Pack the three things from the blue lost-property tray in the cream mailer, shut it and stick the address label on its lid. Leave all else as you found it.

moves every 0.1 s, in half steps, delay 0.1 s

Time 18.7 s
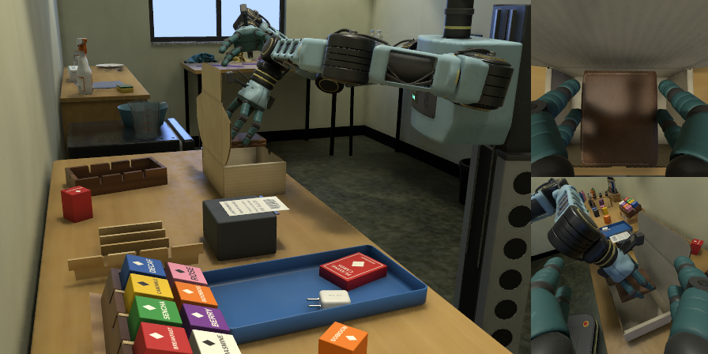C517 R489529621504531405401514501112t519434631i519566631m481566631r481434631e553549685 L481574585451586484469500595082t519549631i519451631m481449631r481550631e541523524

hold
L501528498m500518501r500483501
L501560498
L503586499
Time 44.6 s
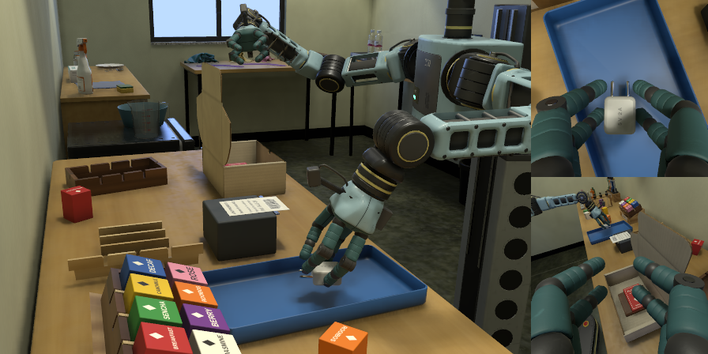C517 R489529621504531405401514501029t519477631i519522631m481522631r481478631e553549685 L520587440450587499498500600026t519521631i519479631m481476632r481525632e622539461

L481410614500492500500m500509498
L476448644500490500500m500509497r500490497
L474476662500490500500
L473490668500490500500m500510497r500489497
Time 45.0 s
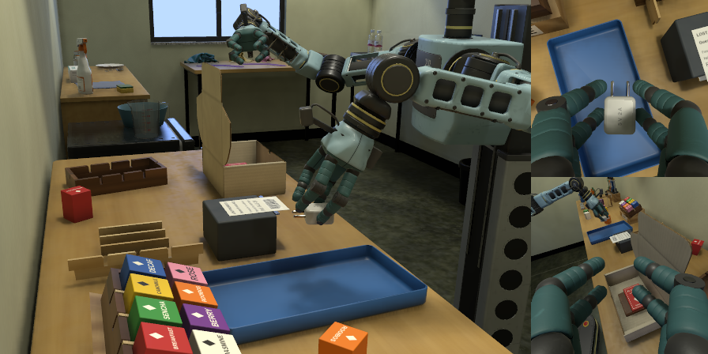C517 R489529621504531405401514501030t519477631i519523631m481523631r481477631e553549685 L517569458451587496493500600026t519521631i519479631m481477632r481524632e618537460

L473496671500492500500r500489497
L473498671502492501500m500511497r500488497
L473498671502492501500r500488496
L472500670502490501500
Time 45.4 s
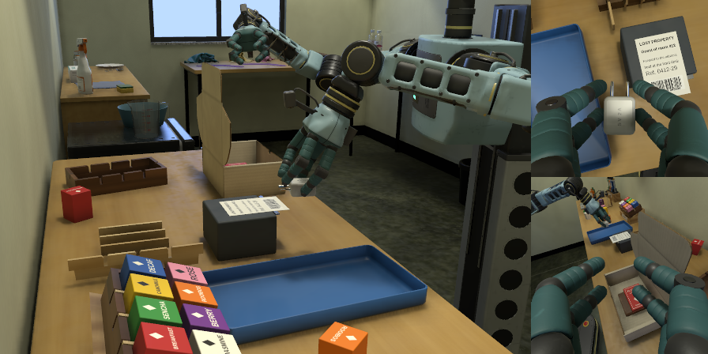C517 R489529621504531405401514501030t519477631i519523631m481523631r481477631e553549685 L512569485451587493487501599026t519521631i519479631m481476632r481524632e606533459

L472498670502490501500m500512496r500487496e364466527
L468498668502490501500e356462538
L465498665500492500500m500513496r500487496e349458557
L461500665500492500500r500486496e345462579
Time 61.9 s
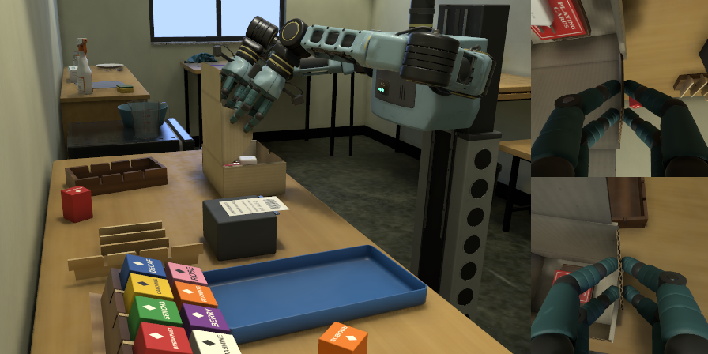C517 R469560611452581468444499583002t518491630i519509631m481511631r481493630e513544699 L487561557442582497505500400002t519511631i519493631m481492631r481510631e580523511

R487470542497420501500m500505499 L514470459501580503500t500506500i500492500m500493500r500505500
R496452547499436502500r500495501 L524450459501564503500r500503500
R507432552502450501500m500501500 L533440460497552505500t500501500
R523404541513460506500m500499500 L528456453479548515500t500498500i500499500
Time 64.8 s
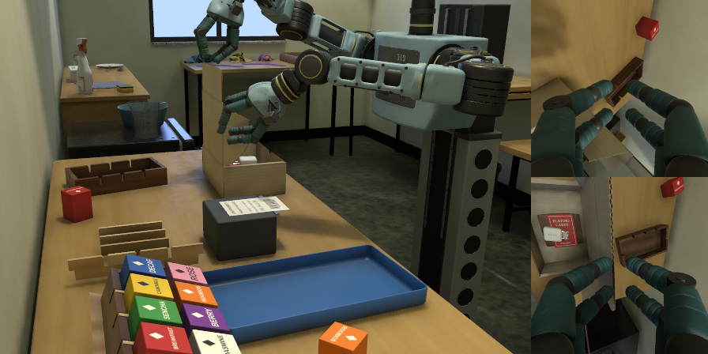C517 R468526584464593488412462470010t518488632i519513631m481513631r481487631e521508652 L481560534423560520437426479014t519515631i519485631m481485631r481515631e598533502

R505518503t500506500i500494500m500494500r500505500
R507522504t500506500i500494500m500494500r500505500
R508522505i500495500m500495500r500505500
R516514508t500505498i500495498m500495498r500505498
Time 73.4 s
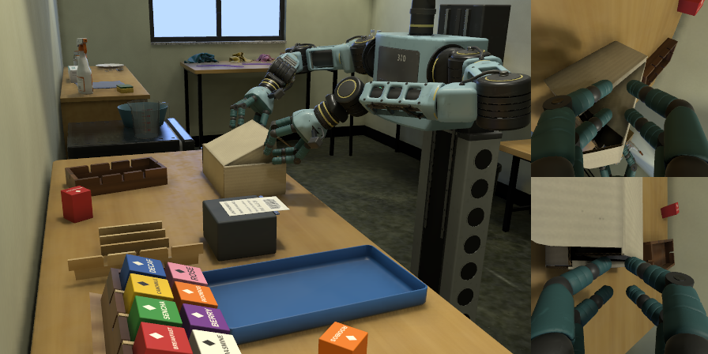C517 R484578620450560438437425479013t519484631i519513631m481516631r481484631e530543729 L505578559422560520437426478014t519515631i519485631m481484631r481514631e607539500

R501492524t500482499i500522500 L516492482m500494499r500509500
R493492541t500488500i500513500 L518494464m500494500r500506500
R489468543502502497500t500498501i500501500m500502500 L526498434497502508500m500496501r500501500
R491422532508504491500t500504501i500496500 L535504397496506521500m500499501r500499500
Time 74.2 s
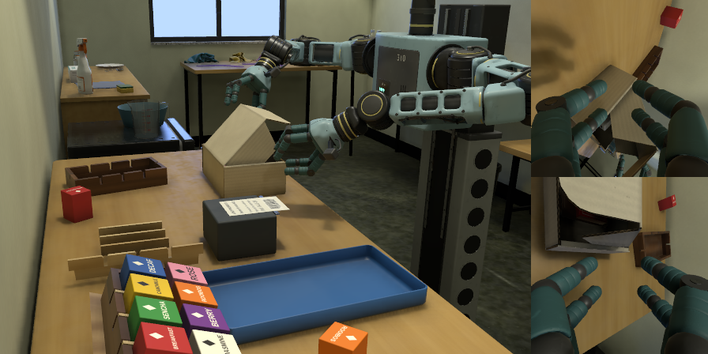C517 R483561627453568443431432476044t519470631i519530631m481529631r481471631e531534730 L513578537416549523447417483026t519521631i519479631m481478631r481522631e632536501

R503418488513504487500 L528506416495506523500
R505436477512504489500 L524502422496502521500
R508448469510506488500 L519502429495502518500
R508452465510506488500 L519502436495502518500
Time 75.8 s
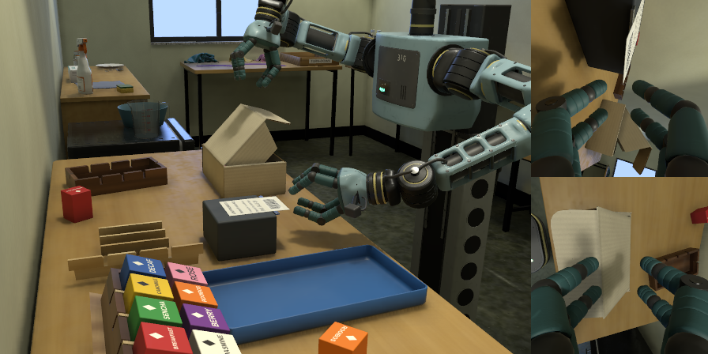C517 R492540584476594474410468470043t519471631i519530631m481529631r481471631e513515671 L517586506406521528476403491026t519521631i519479631m481479631r481521631e636540503

hold
hold
hold
hold
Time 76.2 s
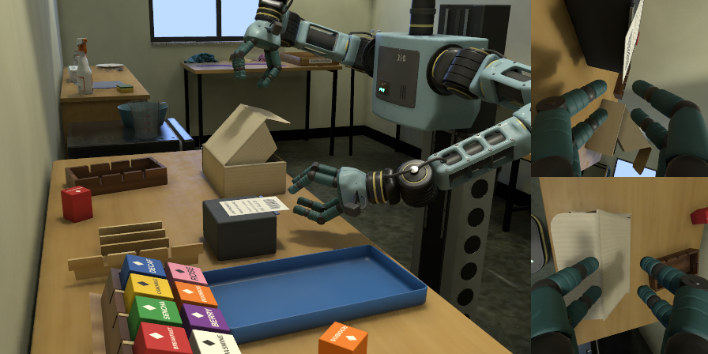C517 R492540584475593474410468470043t519471631i519530631m481529631r481471631e513515670 L517586506406521528476403491026t519521631i519479631m481479631r481521631e636540503

R500498504
hold
hold
hold
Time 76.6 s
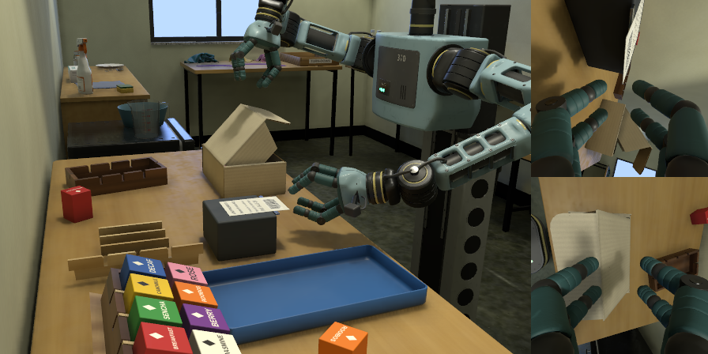C517 R492540584475593474410468470043t519471631i519530631m481529631r481471631e513515670 L517586506406521528476403491026t519521631i519479631m481479631r481521631e636540503

R524518511495500516500 L482498495t500496500i500505500m500505500r500495500
R546538518489500531500 L463496488r500494500
R561556523486498541500 L452496486t500496500i500505500m500505500r500494500
R559562523486498541500 L456496486t500496500i500505500m500505500r500494500
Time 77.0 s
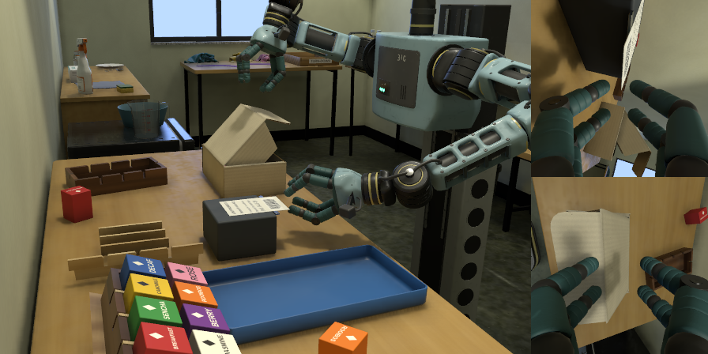C517 R496544585466589471414458471043t519471631i519530631m481529631r481471631e512515673 L514586505406521529476403491018t519518631i519483631m481482631r481517631e633538502

R544562516489498528500e496514533 L469498492t500496500i500505500m500505500r500494500
R527562510494498517500 L482500495t500496500i500505500m500505500r500494500
R508560503 Lt500496500i500505500m500505500r500494500
R496560500 Lt500496500i500505500m500505500r500494500
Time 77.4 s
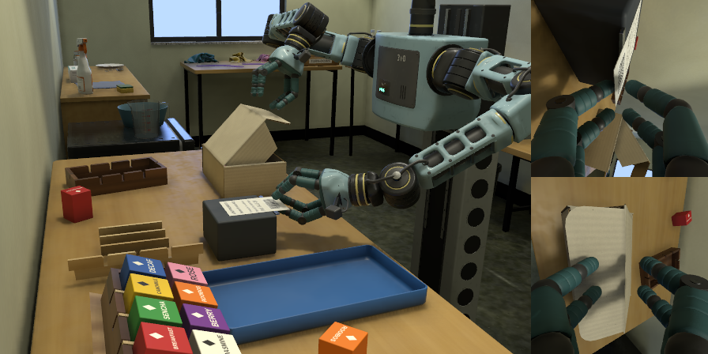C517 R502554587452581466423443473043t519471631i519530631m481529631r481471631e511518680 L509586503406521529476403491008t519513631i519488631m481488631r481510631e625535500

R485560497 Lt500496500i500505500m500505500r500495500
R479560496499500502500 Lt500495500i500505500m500505500
R479554496497500505500 Lt500495500i500504500m500505500
R481550497496500509500 L502496501t500499500i500501500m500502500r500497499e503504499
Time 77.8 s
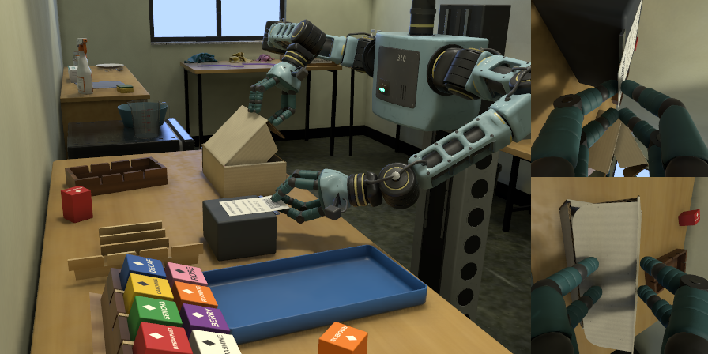C517 R500563586452580465423442473043t519471631i519530631m481529631r481471631e511522680 L508586503406521529476403491000t519508631i519493631m481492632r481506632e624534500

R494548501493500519500 L499484502502500494500t500496497i500508496m500508496r500490495e507502500
R508548505491500530500 L496470502503502488500t500491495i500516492m500515492r500483491e512500500
R521548509488500533500 L492452502508502477500t500488494i500519489m500519489r500479488e512492500
R524546511489500528500 L488436500511500469500r500480489e509486501
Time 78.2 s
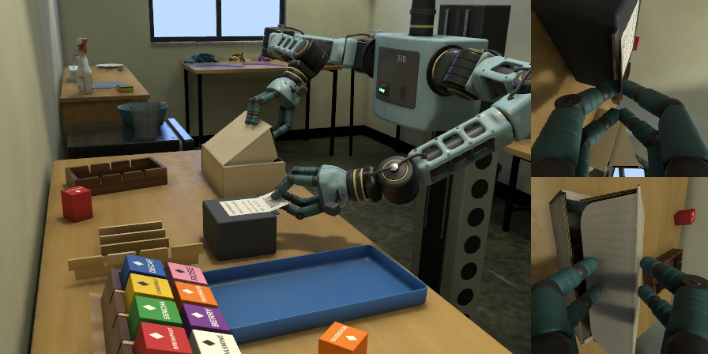C517 R498571586443573463430433476043t519471631i519530631m481529631r481471631e510526681 L508584503407524529472404490000t519507630i519494631m481494631r481505631e625535500

R524540511497500505500 L485424497511500464500e500480500
R521532509505498482500 L484418495512498460500e491474499
R519532507509500470500 L485416493512498460500e479468499
R517538506509500475500 L488414492513498458500e472464499
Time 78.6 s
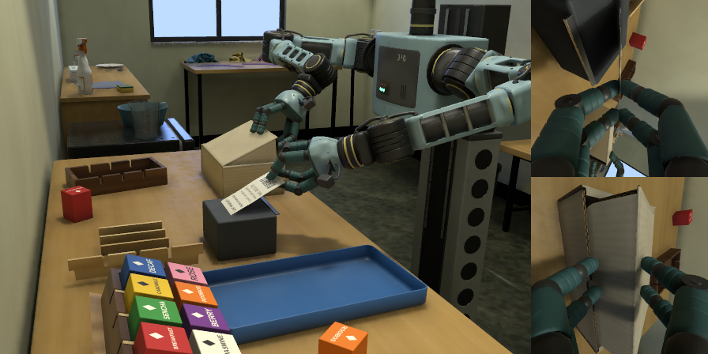C517 R502578587443573462430433476043t519471631i519530631m481532631r481471631e510529680 L505571503415541533452414484000t519506630i519495630m481494631r481505631e625531500

R516546508506500483500i500499500m500496500 L490410494513498458500i500517491e464458501
R513548506 L493412496513498461500e457460501
R508546505502500494500m500495499 L496436500508498472500
R507538504m500494499
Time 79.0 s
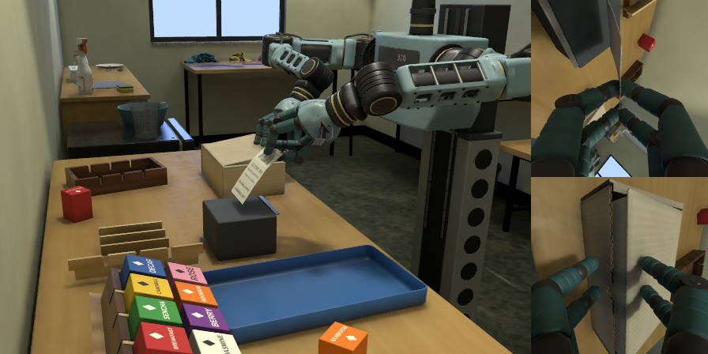C517 R504584588448578465425439474043t519471631i519529631m481532631r481471631e510531680 L504559501424555535436426478000t519506630i519495630m481494631r481505631e621526500

R503524502 L501486503
Rm500494499
Rm500493499
hold
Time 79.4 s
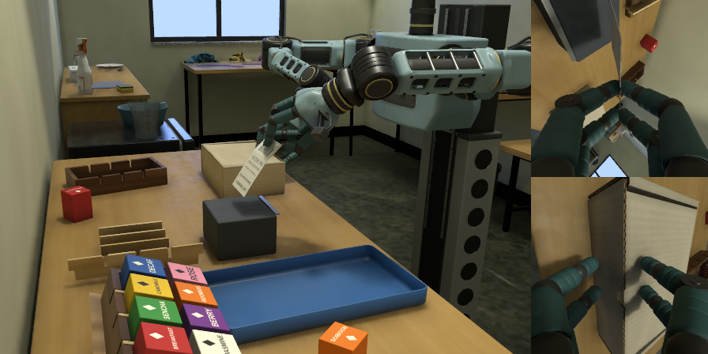C517 R505588588449578465425439474042t519471631i519529631m481531631r481471631e509534680 L504556501426558535433429477000t519506630i519495630m481494631r481505631e619524500

Rm500493499
Rm500492499
hold
Rt500506500i500494500m500497500r500506500 L501498510
R502488504t500512500i500488500m500499500r500512500 L492498550e494506498
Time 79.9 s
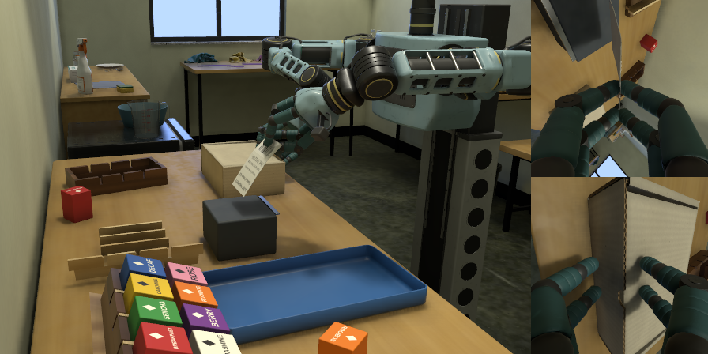C517 R505589588449578465425439474042t519471631i519529631m481531631r481471631e509534680 L504556501426558535433429477000t519506630i519495630m481494631r481505631e619524500

R499472509499500494500t500512500i500487500m500499500r500512500 L483498596e491504499
R485452538497498475500t500511500i500489500m500499500r500511500 L476498634e488500500
R467440567495496449500t500506498i500490497m500486498r500510497 L475496650500500500500e476492501
R440436575493494429500t500506498i500489496m500483497r500511497 L475496657e465482503
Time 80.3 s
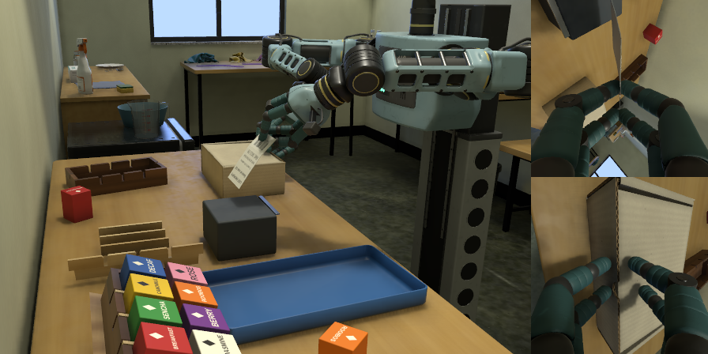C517 R503583592458584464419448474012t519486631i519514631m481528631r481485631e510532687 L500556519426558535433429477000t519506630i519495630m481494631r481505631e618524500

R416440565490492420500t500501500i500499500m500491500r500499500 L475496657
R391446540488492419500i500499500m500496500r500501500 L474498655
R376454520488492419500t500504499i500494498m500495498r500506498 L475498650e434460514
R379460508488494426500t500500501i500502502m500498501r500499502 L477500640
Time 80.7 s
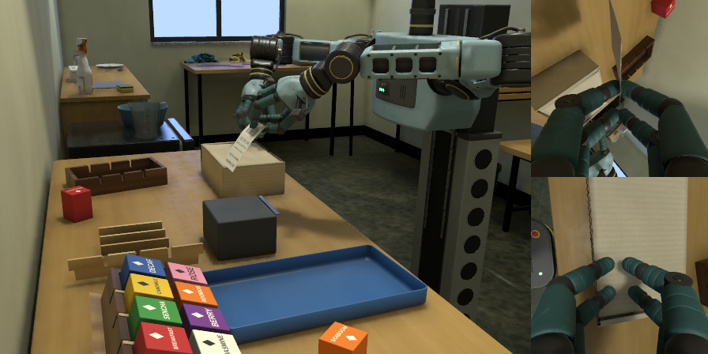C517 R488575601500592460405487472005t519488630i519509629m481517630r481489629e511533695 L495556543426558535433429477000t519506630i519495630m481494631r481505631e609519502

R390468505489494431500i500504502m500498501r500498502 L480500627
R410474504491494444500m500499502 L482498621
R443484504495496463500m500500501 L482496628
R475490503496498483500m500498500 L480498639
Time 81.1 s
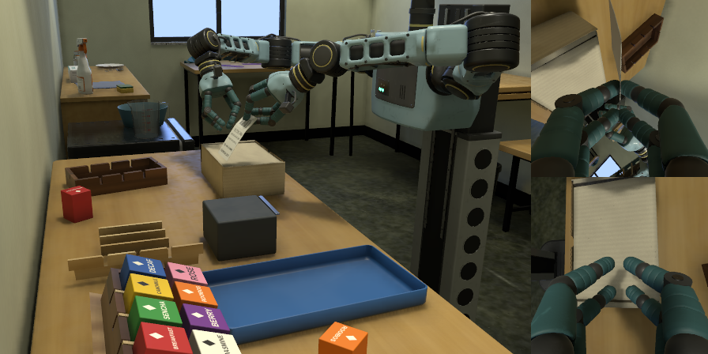C517 R473570601530585456407517468009t519488631i519512631m481515631r481488631e510534683 L492556561427558535433429477000t519506630i519495630m481494631r481505631e601514505

L479500648e399462561
R501498503 L478508641e401476562
Rm500499500 L483528608e418498550
L493544569e441520529
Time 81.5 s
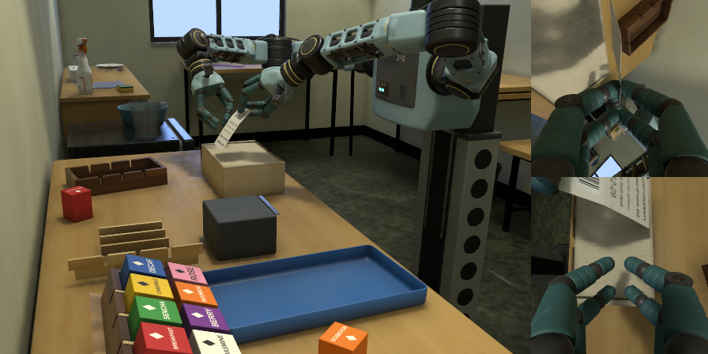C517 R472570601534583456408521468009t519487631i519513631m481513631r481488631e510533676 L488557584427558535433429478000t519506630i519495630m481494631r481505631e585507513

L509548534e470528507
L524542518
L533538512
R506500494 L536538511
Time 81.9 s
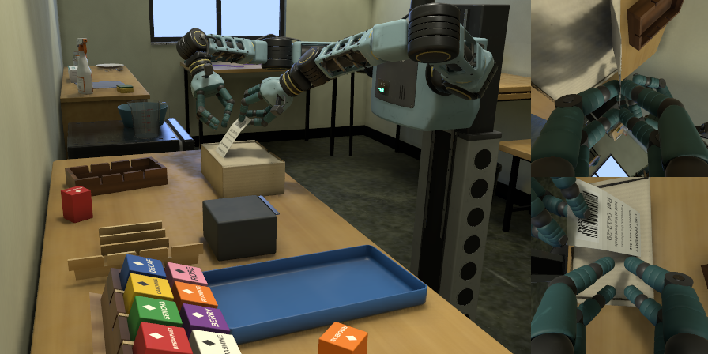C517 R471570601534583456408521468009t519487631i519513631m481513631r481488631e510533676 L489564591426558535433429477000t519506630i519495630m481494631r481505631e578510516

R515504469 L531540511
R522508443 L528542508
R528512423 L522542507
R530518420 L518540505e492526497
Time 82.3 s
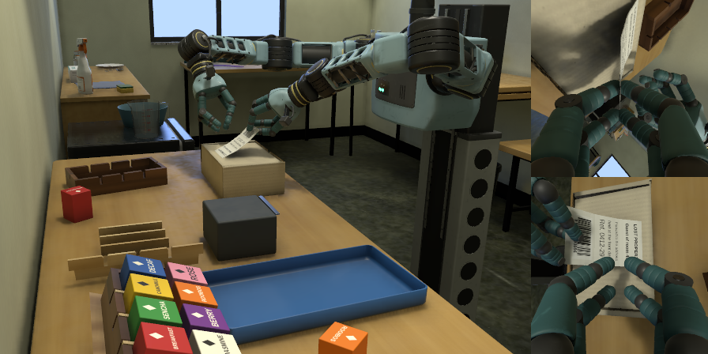C517 R473571595534583456408521468009t519487631i519513631m481513631r481488631e510534674 L494571592426558535433429477000t519506630i519495630m481494631r481505631e578516514

R526532434 L512536503
R519544455 L508528503
R511544479 L503518502
R505538492
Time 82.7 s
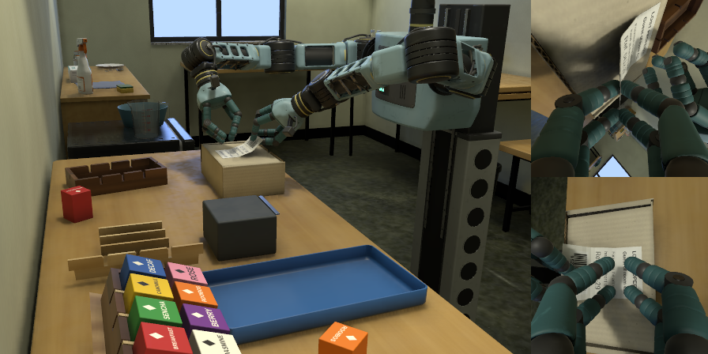C517 R477576585534583456408521468009t519487631i519513631m481513631r481488631e511535665 L496576593426558535433429477000t519506630i519495630m481494631r481505631e577520513

R503528499
R502522501
hold
R503514502
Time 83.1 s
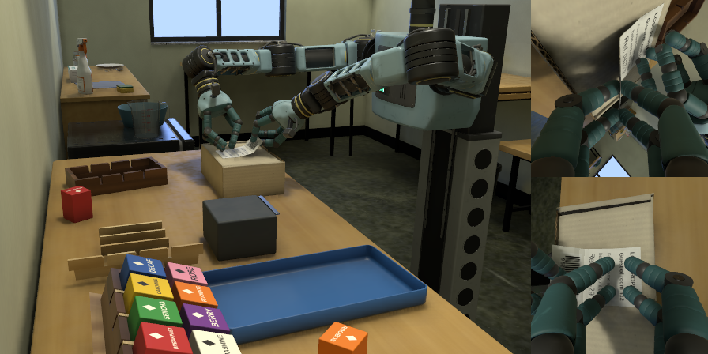C517 R477580584533583455407520468009t519487631i519513631m481512630r481488631e511537664 L496577593426558535433429477000t519506630i519495630m481494631r481505631e577521513

Rm500502502
Rm500503503
Rm500504503
Rm500505503
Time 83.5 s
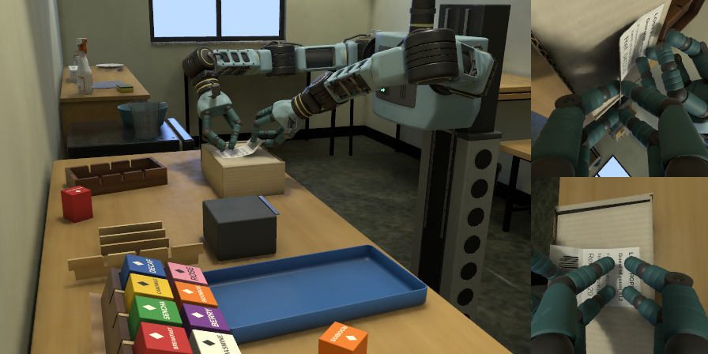C517 R477580584533583456407519468009t519487631i519513631m481510629r481488631e511537664 L496577593426558535433429477000t519506630i519495630m481494631r481505631e577521513

hold
Rm500506504
Rm500507504 L499500502
hold
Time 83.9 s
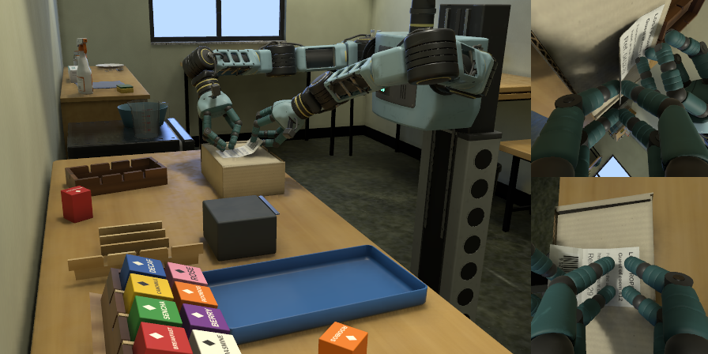C517 R477580584533583456407519468009t519487631i519513631m481510630r481488631e511537664 L496577593426558535433429477000t519506630i519495630m481494631r481505631e577521513

Rm500508504
hold
R505512503m500509504
Rm500510504
Lt500491495i500516491m500517491r500482490
Rm500510504 Lt500496498i500507496m500508496r500492496
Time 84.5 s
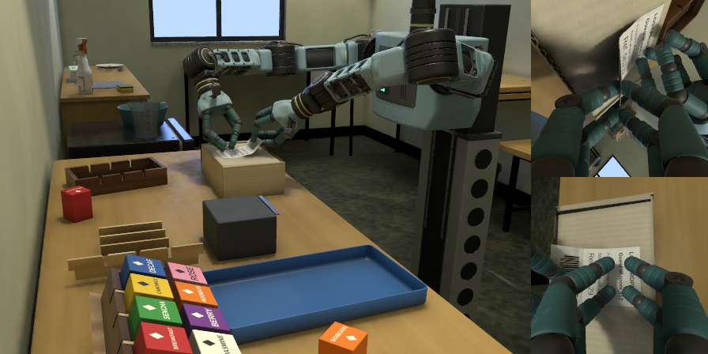C517 R477580584533583456407519468009t519487631i519513631m481511630r481488631e511537664 L496577593426558535433429477000t519506630i519495630m481494631r481505631e577521514

Rm500511504 L502500501t500501500i500499500m500499500r500501500
Lt500503500i500497500m500497500r500503500
Rm500512504 L503500502t500505500i500495500m500496500r500504500
L505500503t500508501i500491501m500493500r500508500
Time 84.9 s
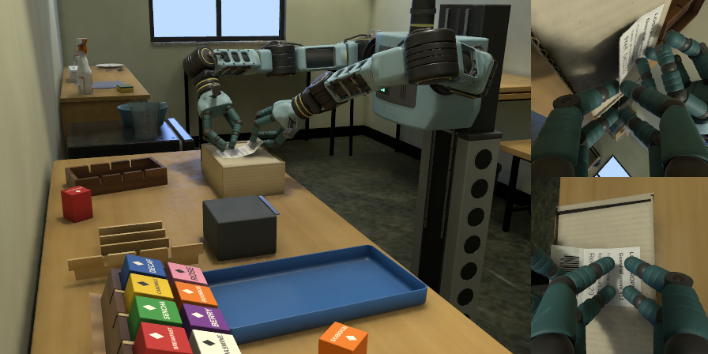C517 R477580584533583456407519468009t519487631i519513631m481511630r481488631e511537664 L496577593426558535433429477000t519509630i519493630m481491631r481507631e577521513

L505500503t500505501i500491501
Rm500513505 L507500504i500491501r500506500
L511500505t500501500i500493500
Rm500514505 L517500506
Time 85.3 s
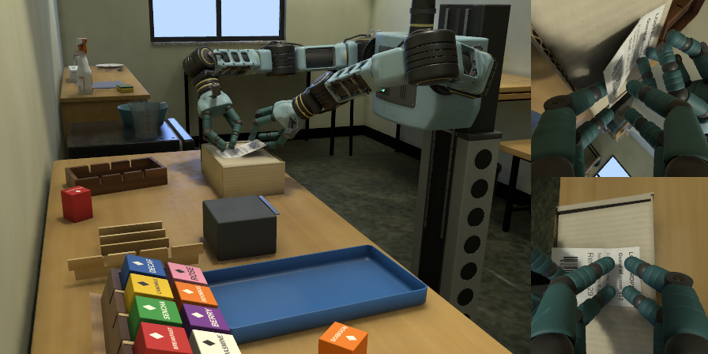C517 R477580584533583456407520468009t519487631i519513631m481510630r481488631e511537664 L496577593426558535433429477014t519514631i519484631m481485631r481514631e577521513

Rm500515505 L521498509
Rm500517505 L527496510
Rm500519505 L531496511
Rm500521506 L542494515i500498500e508496495
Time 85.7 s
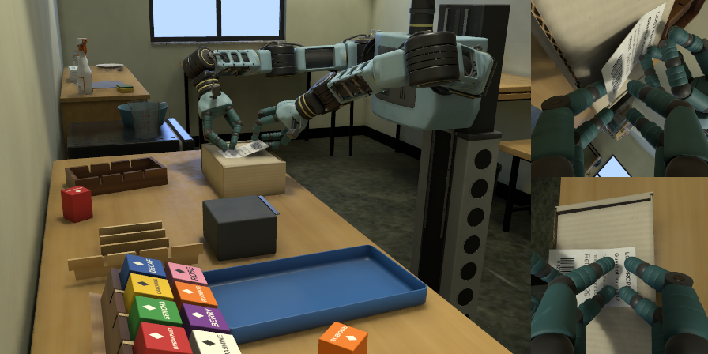C517 R477580584534583456408520468009t519487631i519513631m481506629r481488631e511538664 L499577594426558535434429477015t519515631i519483631m481485631r481515631e578522513

Rm500524506 L550494518e508498495
Rm500526507 L547494516e508498495
Rm500527507 L533496512i500499500e505500496
R499510502m500527506 Le501496503
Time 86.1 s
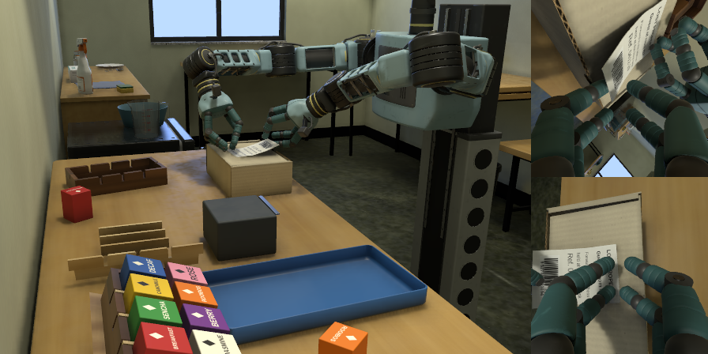C517 R478580584534583456407520468009t519487631i519513631m481509630r481488631e511538664 L506576596426557535434429477017t519515631i519482631m481485631r481515631e579522512

Rm500526505 Li500502500
Rm500527505
Rm500528505 Li500502500
Li500502500
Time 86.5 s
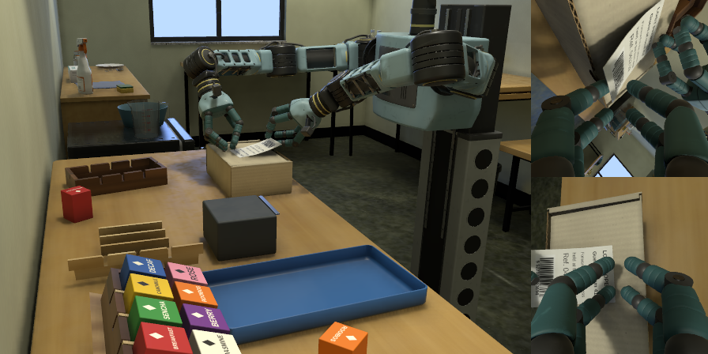C517 R478580584534583456408520468009t519487631i519513631m481509630r481488631e512538664 L506577596426558535433429477015t519515631i519484631m481485631r481515631e579521512

Rm500530506
Rm500530505
Rm500531505
Rm500532505 L497500501
